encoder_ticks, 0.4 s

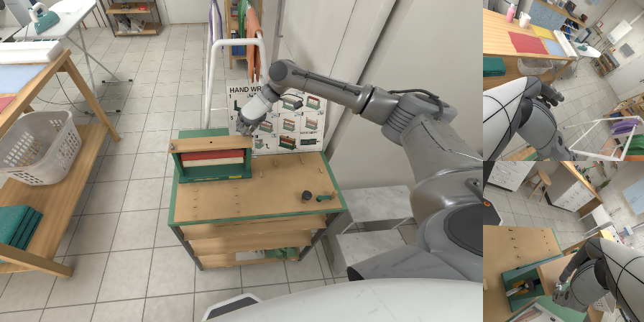R joints 51 54 -50 92 103 -66 -79, 660 -212 209, 25 9 -96, -34 94 0, 8, tips 16 33 135, 17 68 135, 7 47 80, -11 43 72. L joints 65 82 -22 120 -107 80 -41, 592 239 643, 61 -69 -39, -58 -72 37, 104, tips 9 10 133, 25 -112 135, 6 -113 135, -11 -113 131. Torso joints 882. Base. Head -17 52. Camera 130 -21 754, 59 -18 -79, -29 -96 0
2631,2657,1483,3095,3222,1294,1152,8,16,33,135,17,68,135,7,47,80,-11,43,72,2785,2980,1799,3410,825,2956,1586,104,9,10,133,25,-112,135,6,-113,135,-11,-113,131,882,0,0,2048,1853,2636

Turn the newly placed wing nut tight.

2589,2695,1435,3232,2894,1464,1917,8,16,33,134,16,68,135,7,47,80,-11,43,72,2785,2978,1798,3408,824,2956,1586,104,9,10,133,25,-112,135,6,-113,135,-11,-113,131,882,0,0,2048,1853,2636
